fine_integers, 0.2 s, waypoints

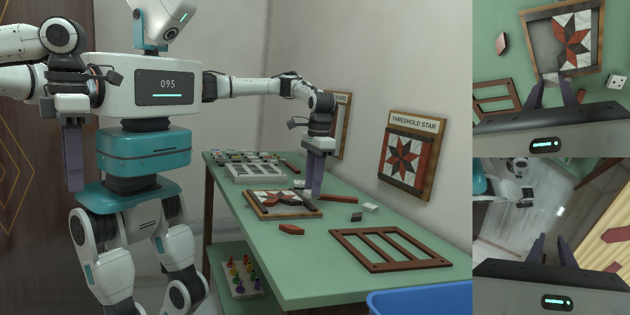R 300 -330 180, 0 0 -100, 97 -25 0, 33. L 483 288 74, 0 1 -100, -80 60 0, 38. Base. Camera 905 -571 392, -63 74 -25, 75 66 6
29975,-33048,18037,24801,19266,-27,3320,48280,28768,7404,-14042,28038,63,3810,0,0,0

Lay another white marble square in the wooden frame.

29979,-33045,18034,24798,19265,-21,3320,46718,26586,6004,-14324,27988,111,83,1,6,2
